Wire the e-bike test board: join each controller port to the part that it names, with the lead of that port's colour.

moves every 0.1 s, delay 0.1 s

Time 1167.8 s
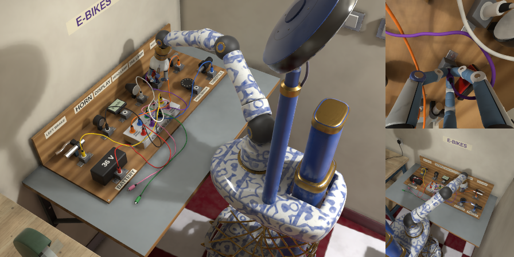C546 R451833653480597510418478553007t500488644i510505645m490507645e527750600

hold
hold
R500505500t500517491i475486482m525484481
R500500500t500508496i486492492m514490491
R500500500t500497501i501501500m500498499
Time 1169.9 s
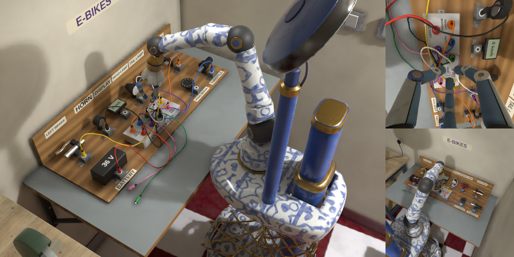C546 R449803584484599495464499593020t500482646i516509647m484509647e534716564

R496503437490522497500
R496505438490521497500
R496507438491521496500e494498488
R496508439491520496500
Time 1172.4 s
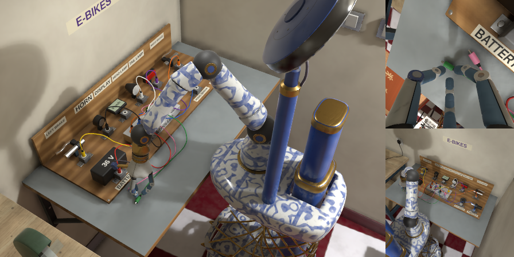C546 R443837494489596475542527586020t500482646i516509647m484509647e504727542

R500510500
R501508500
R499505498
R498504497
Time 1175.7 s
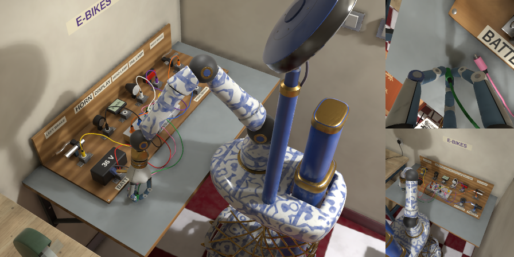C546 R441839492489596475542528586009t500483646i509506645m491505645e503728541

R500487503
R500473508t500513494i487491492m514492491
R500462516t500516492i484489489m516490488
R499457523501499500500
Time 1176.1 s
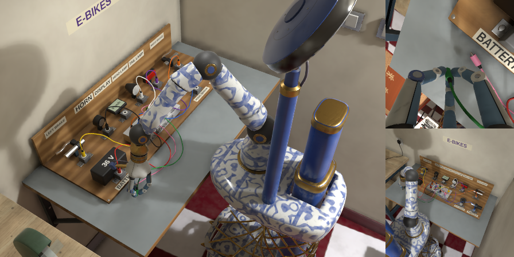C546 R441829496489596475542528586008t500484646i509505645m492505645e509723543

R498458531502495501500
R497462537504491502500m514490490e521490514
R495467542505486503500t500516491
R494472545507483504500
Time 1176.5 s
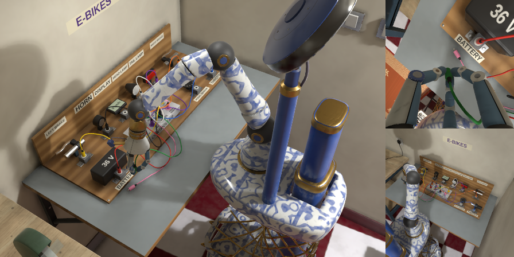C546 R440813511488597478530525592008t500484646i509505645m492505644e518718548

R493477546508481504500
R492480548508480504500
R491484550509478504500
R491488550510477504500
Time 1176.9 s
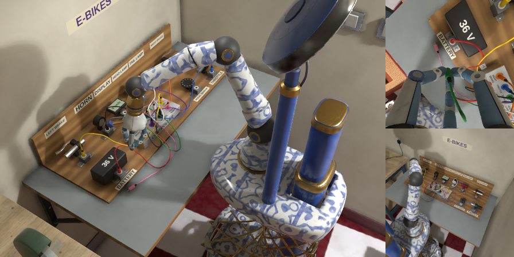C546 R437804532487598485499515599008t500484646i509505645m492505644e522718553

R491492551510476504500
R490494551510476503500
R489497552510476503500t500515492i482490488m517490488e495510521
R488500551511476502500
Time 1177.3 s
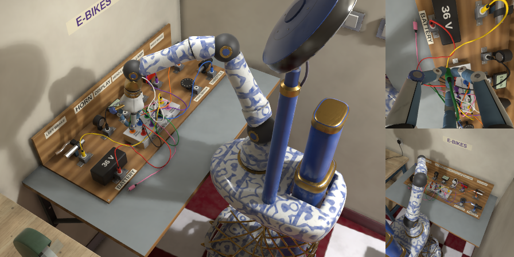C546 R432801555485599494463500593008t500484646i509505645m492505644e521720560

R488503551511476501500
R488506550510477501500
R487510550509478501500
R487514549509480500500
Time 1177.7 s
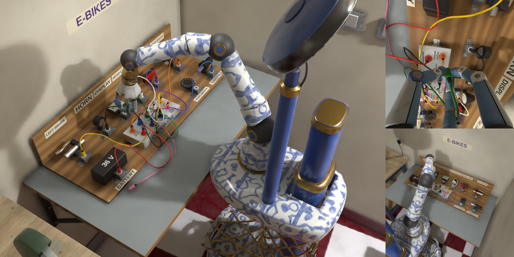C546 R427804577484599503434487574008t500484646i509505645m492505644e517727569

R486520546509482500500
R486525543508484500500
R487532539505489500500
R487536533503494500500
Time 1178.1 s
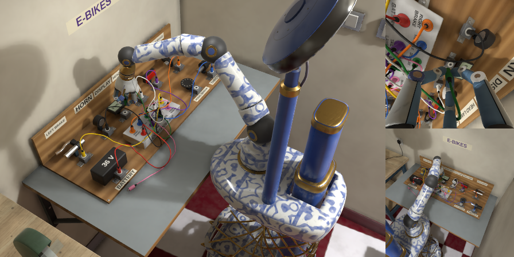C546 R422815597484598509419481555008t500484646i509505645m492505644e511737578

R490534521e488523514
R493526510501499501500
R497514503
hold
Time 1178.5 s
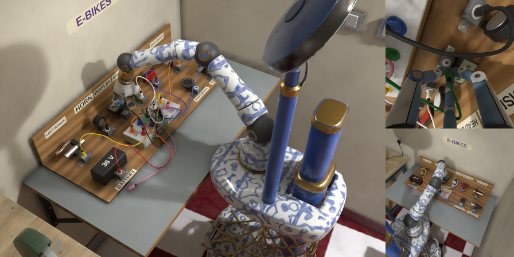C546 R419826603483598510417480553008t500484646i509505645m492505644e507744582

R500500499
hold
hold
R500503500501501500500
R500506500503501500500
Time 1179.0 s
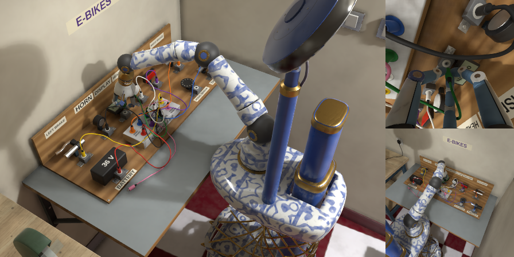C546 R419826603483598510418480553008t500484646i509505645m492505644e507744582

R499507499503500500500
R500506500503500500500
R500506500
R500505500
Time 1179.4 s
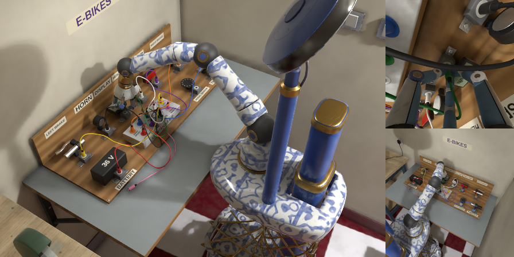C546 R419829603483597515418478553008t500484646i509505645m492505644e506744581

R500506500
R500506500
hold
R500503501
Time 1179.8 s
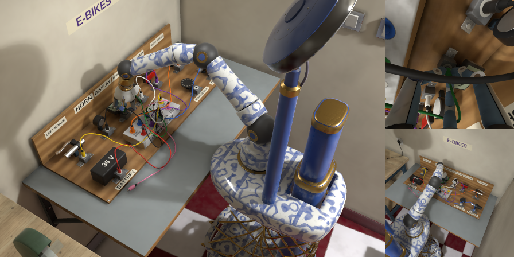C546 R418831603483597515418478553008t500484645i509505645m493505644e506744581

hold
hold
R500506501
R500508501
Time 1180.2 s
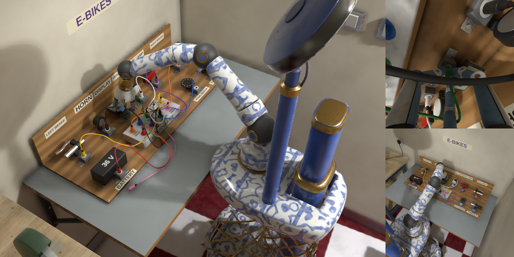C546 R418831603483597515418478553008t500484645i509505645m493505644e506745581

R500508501
hold
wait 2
R500503501t500513494i485491490m514491491
R500500500t500507498i493495496m505496497
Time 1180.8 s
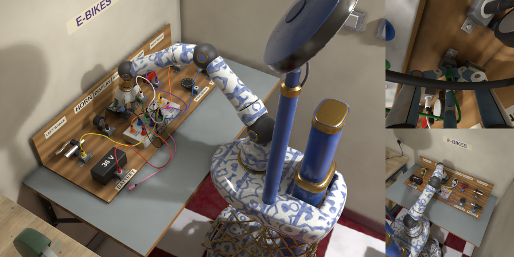C546 R419832603483597515418477553007t500485645i509506645m493505644e506745581

R500500500t500500501i503501500m495501501
Rt500498501i507503502m492504503
Ri507503502m492504503
Rm494503502
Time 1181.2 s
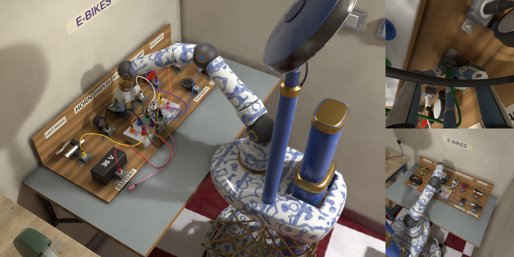C546 R419832603483597515418478553016t500483646i513508646m487508646e506744581

R500499500m497501500
Ri502502501
hold
hold
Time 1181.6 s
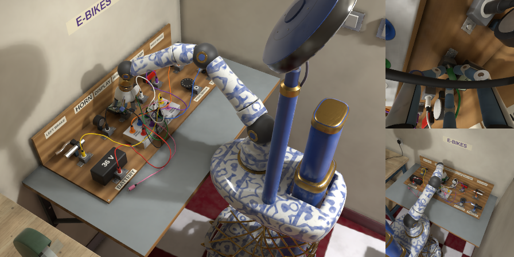C546 R419832603483597515418478553020t500482647i516508646m483509646e506744581

hold
R500499500501500502500m500501501
R501499500502500505500i501503501
R502498500502500507500m501501500
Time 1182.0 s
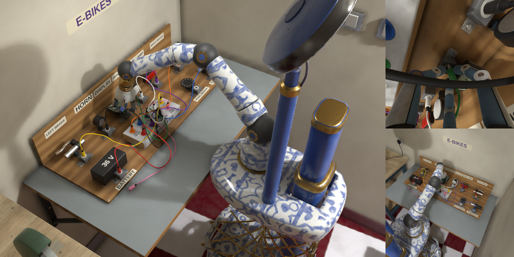C546 R418831603481597516418476552021t500482647i516508647m483509647e507742580

R502498500502499508500
R501497500502499508500i500502500m501500500
R501498499502500506500
R501499499501500503500
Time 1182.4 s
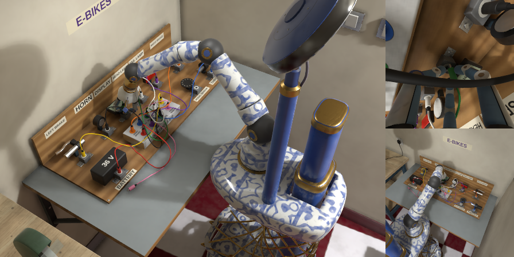C546 R419830603470594519421465551022t500482647i516510647m484510647e511738579

Ri499499500
hold
hold
hold
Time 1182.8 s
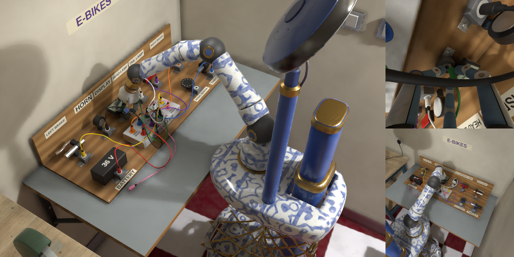C546 R419830602469593519422463551021t500482647i516510647m484510647e512737579

Rt500503500i496497499m504497499
Rt500505500i495496499m505497499
Rt500505500i497498500m501499500
Rt500505500i500501500
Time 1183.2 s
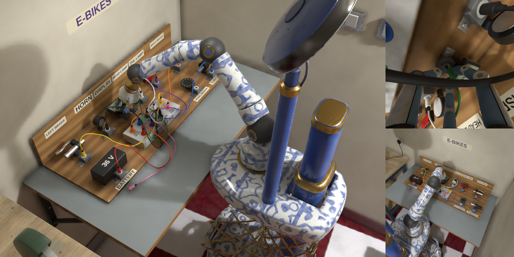C546 R419830602469593519422463551015t500486647i514507647m485508647e512737579

Rt500505498i491496496m509496496
Rt500511494i483491490m518490490
Rt500516491i476486485m524487485
hold
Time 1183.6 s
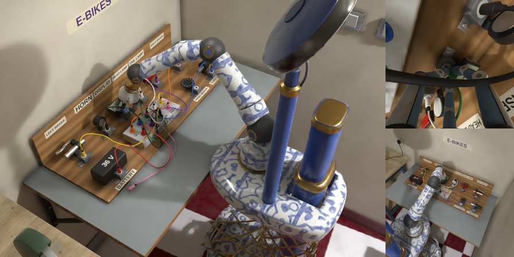C546 R419830602469593519422463551008t500491645i513507647m488504646e512737579

Rt500512493
hold
hold
hold
hold
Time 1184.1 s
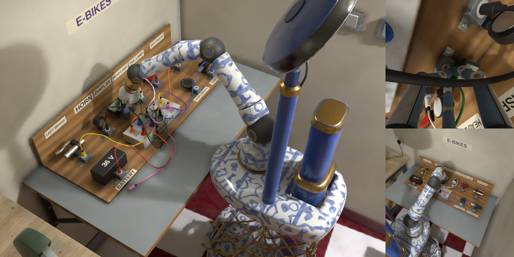C546 R419830602469593519422463551002t500496643i511503646m489501644e512737579

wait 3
R501499500503500501500
R501498499505500503500
R502499498507499504500
R503500497508499505500
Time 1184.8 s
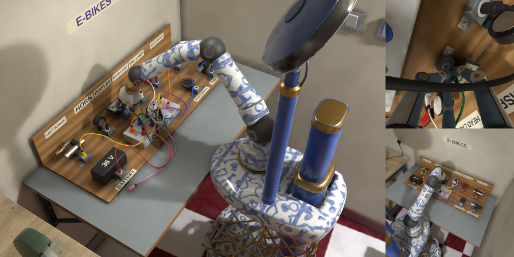C546 R419830602465590525423457548002t500496643i511503646m489501644e512734576

R503500497508500504500
R503500498506500503500
R502500499503500502500
hold
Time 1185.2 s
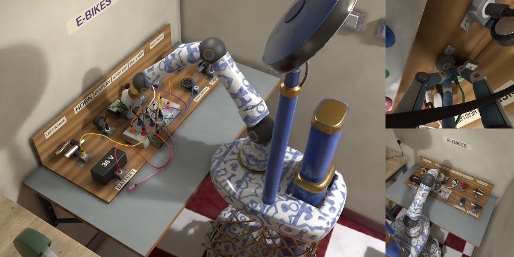C546 R420830602461586533425450543002t500496643i511503646m489501644e512731570

hold
hold
R500500500502504501500
R500501499503507502500e494498488
R500501497504509503500
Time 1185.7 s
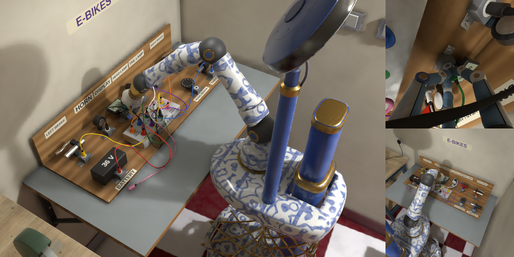C546 R420830602461585536428448545002t500496643i511503646m489501644e510730567

R500501498505510504500
R499500498505510504500
R500500499504508503500
R501502500502505502500
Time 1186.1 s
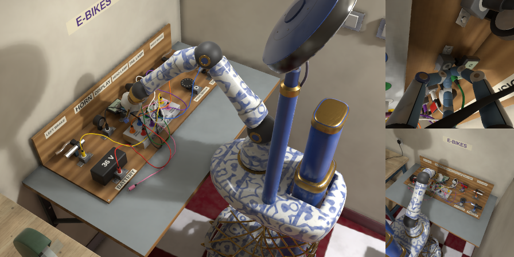C546 R420831601463580547437441551001t500496643i511503645m489501644e507730560

R500503500
R500503500m521494488
R500504500
R500505500
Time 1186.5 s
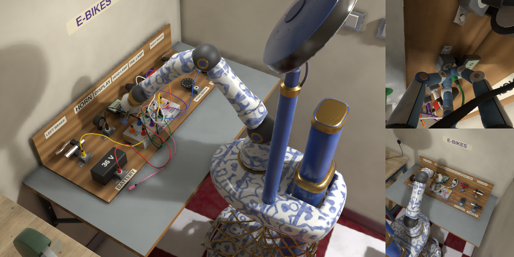C546 R420831601463579549440440552001t500496642i510504645m489500645e506730559

R500505500
hold
hold
hold
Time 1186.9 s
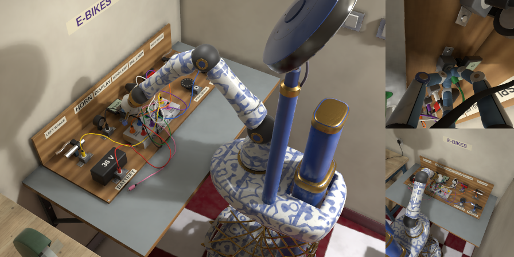C546 R420832601463579549440440552001t500497642i509505645m489500645e505730559

hold
hold
hold
hold
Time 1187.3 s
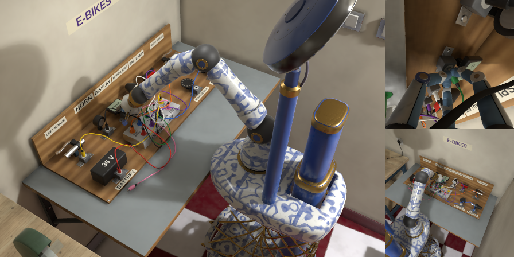C546 R420832602463579549440440552001t500497642i509505645m489499645e505730559

hold
hold
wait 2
R500499500
R500495500499500499500
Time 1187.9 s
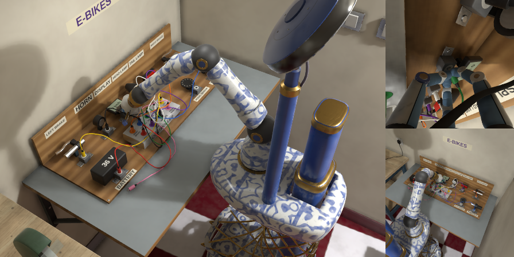C546 R420832601463579549440440552001t500497642i509505645m489499645e505730559

R500489500497499497500
R500483501494497495500
R501482501491496494500
R501483501490495494500
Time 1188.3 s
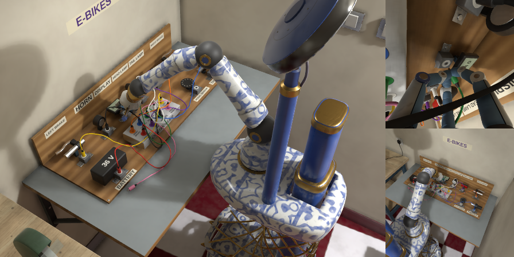C546 R421826601467585541434448555001t500497642i509504645m489499645e510729564

R500484501490495494500
R500483501490495494500
R501482500491496494500
R501481500493497495500
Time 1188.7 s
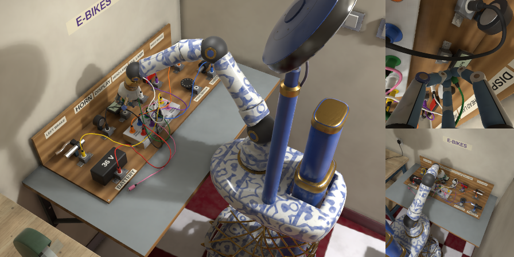C546 R421819601472593526426462556001t500497642i509504645m489499645e513731572

R501483500496498497500
R501487500
hold
R500498500
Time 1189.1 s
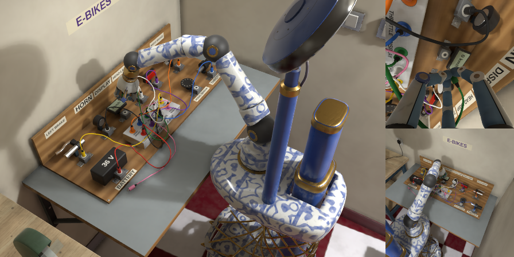C546 R422814601474594522424466556001t500497642i509504645m489499645e514730573

hold
R500499500
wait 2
R501488498e504498501
R502475493
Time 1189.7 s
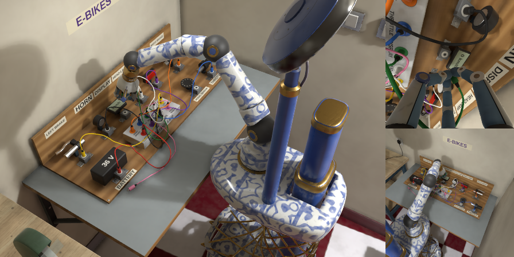C546 R421812600474594522424466556001t500497642i509504645m489499645e515730573

R505467483
R507467471499500500500
R509474462497502500500
R511483456495505500500
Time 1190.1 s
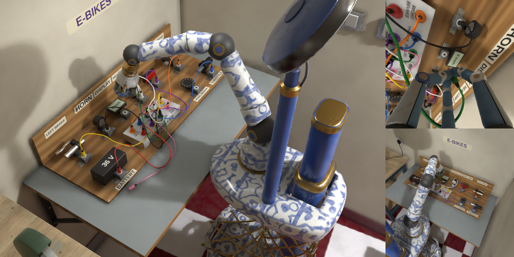C546 R424799589474594521425467558001t500497642i509504645m489499645e520723566

R511491453492507501500
R512496452490509501500
R512499453488511501500
R511502453486512500500
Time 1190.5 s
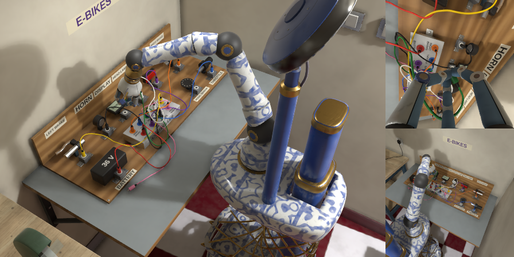C546 R429796568474596511434474571001t500497642i509504645m489499645e525718558

R511504453485513499500
R511505453485514499500e506495494
R512507452485514499500
R512508453485514498500
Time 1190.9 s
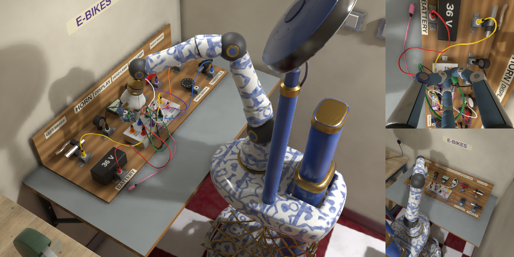C546 R434798547476597496451491586001t500497642i509504645m489499645e528715554

R511509454484514497500
R511510454484514496500
R511512454485514496500
R511514454486514495500
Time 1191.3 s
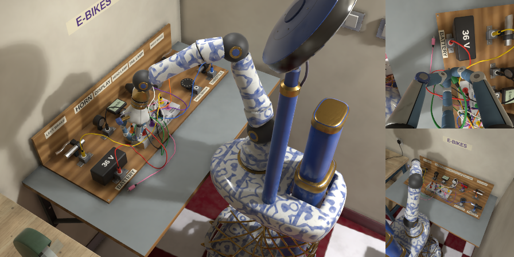C546 R439803527478595480471513595001t500497642i509504645m489499645e528714551

R511516456486513495500
R510519457487512495500
R510524459488510495500
R509529462489509495500
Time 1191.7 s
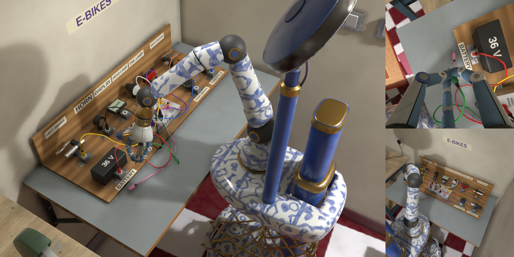C546 R443811507480592466490533594001t500497642i509504645m489499645e525716550

R508535469492507496500
R506540475495505498500
R504545482497502499500e471518506
R502546489
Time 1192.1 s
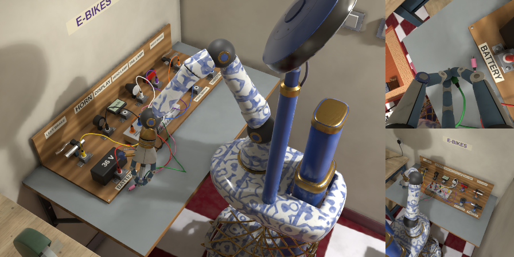C546 R446828496482590460499541591001t500497642i509504645m489499645e514721551

R501538494
R501527497
R501514499
hold
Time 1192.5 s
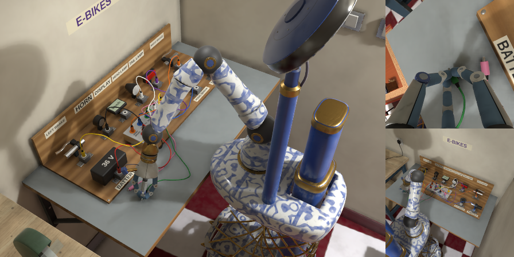C546 R446841494482590459499541591001t500497642i509504645m489499645e506727551

hold
R500500501
hold
Rm521495488
Rt500502498i486493491m515498492
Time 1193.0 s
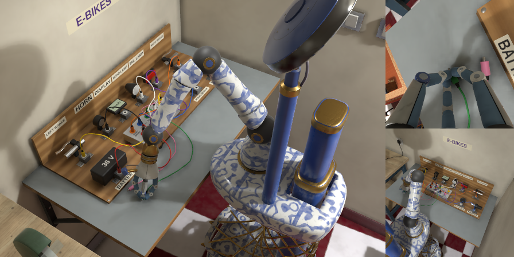C546 R446841494482590459498541591001t500497642i509504645m489499645e506727551

Rt500493502i497499498m504504498
Rt500486504i506504501m496509501
Rt500487504i507506501m495510502
Ri508506502m494509503
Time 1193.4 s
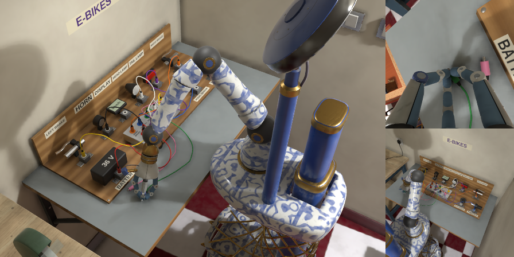C546 R446841494482590460498541591010t500487645i512506645m487504645e506727551

Ri504503501m497505501
Ri501500500m499501500
hold
hold
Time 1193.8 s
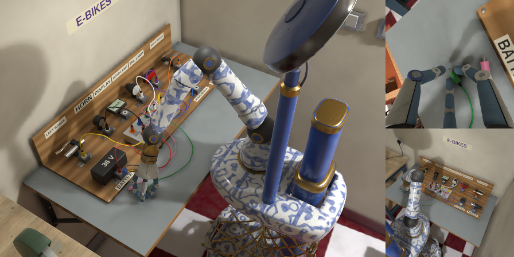C546 R446841494482590460499541591022t500482647i517510647m484510647e506727551

Ri499500500m501500500
hold
hold
hold
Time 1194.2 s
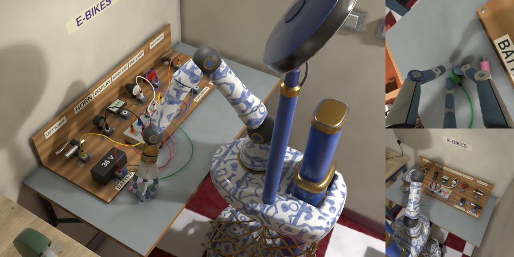C546 R446841494482590460499541591021t500482647i516509646m484509647e506727551

R500491500500501500500
R501484501500503499500
R502482502501509496500
R502483503502516492500
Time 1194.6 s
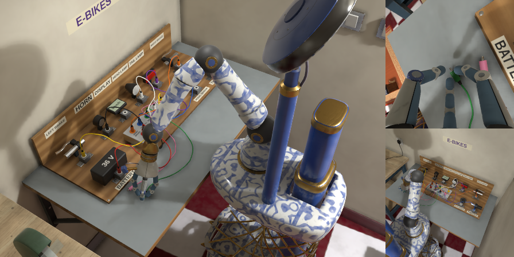C546 R447837494481590460502541591021t500482647i516509646m484509646e510724549

R502486503503520491500
R503488505504521491500
R505490507504521491500
R506491508503521492500
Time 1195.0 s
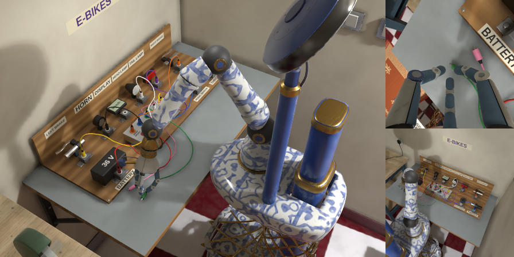C546 R448831496483594470534534588021t500482647i516509646m484509646e516718540

R505493508503517494500
R504496507502512496500
R502498504501506498500
R501499502
